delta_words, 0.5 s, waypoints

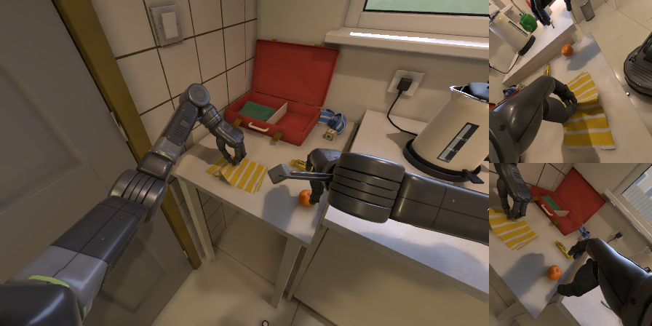R 152 354 309, 4 97 24, 17 -24 96, 70, tips 15 5 125, 23 89 126, 6 89 125, -10 40 66, -21 39 60. L -50 446 492, 3 100 -1, -93 4 35, 0, tips 16 -43 122, 23 -57 125, 6 -56 124, -10 -43 56, -22 -42 51. Base. Head 13 38. Camera 1336, -1 68 73, 100 2 0

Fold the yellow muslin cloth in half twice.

R right 0 open 1t500500500i500500500m500500500r499500500l500500500 L right 1 up 3t501490496i499507497m500506498r500500500l501501501 E500501
